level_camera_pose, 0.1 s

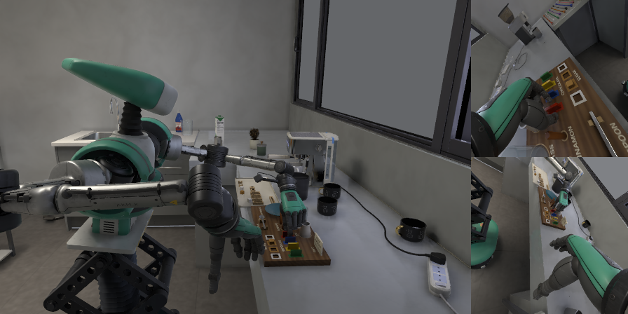R -9 354 511, 0 100 0, 45 0 89, 96, tips 15 -12 123, 21 106 124, 4 106 125, -13 107 122, -28 104 102. L 182 505 938, 2 100 -7, -14 7 99, 14, tips 15 -26 125, 15 -68 126, 7 -43 71, -10 -41 64, -22 -40 57. Base. Camera 1395, 0 25 97, 100 -1 0
R498588378500600500545500589096t500500500i500500500m500500500r500500500l500500500 L546626484502600493486507599014t500500500i500500500m500500500r500500500l500500500 B500500500

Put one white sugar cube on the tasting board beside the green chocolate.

L546623484502600493486507599014t501501500m500500501r500500501l500500501
